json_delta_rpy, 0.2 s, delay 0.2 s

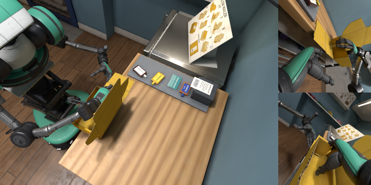R 500 82 884, 0 33 -94, -3 94 33, 94, tips 15 -6 125, 20 102 125, 4 104 125, -13 101 122, -27 105 102. L 396 176 844, 5 -100 9, -94 -2 33, 96, tips 15 12 123, 21 -106 124, 4 -106 125, -13 -107 122, -28 -104 102. Base. Camera 815 -237 1724, -17 45 -87, 88 46 6

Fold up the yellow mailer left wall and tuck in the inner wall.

{"right": {"position": {"x": -0.3, "y": -3.2, "z": -0.2}, "rotation": {"roll": -0.1, "pitch": 0.4, "yaw": 0.2}, "grip": 0.89}}
